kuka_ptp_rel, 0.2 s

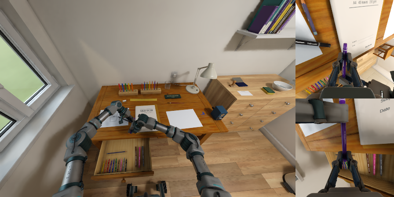R joints 72 12 -71 85 70 -71 79, 536 108 168, 10 48 -87, -19 -85 -49, 11. L joints 87 23 -86 55 112 -77 15, 632 95 174, -12 -48 -87, -18 -85 50, 10. Torso joints 265. Base. Camera 143 -4 926, 71 -5 -70, -7 -100 0

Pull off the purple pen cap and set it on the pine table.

R: PTP_REL {A1 -0.19, A2 0.15, A3 -0.12, A4 1.08, A5 -0.41, A6 -0.14, A7 0.94}
R: GRIP(0.2)
L: GRIP(0.0)
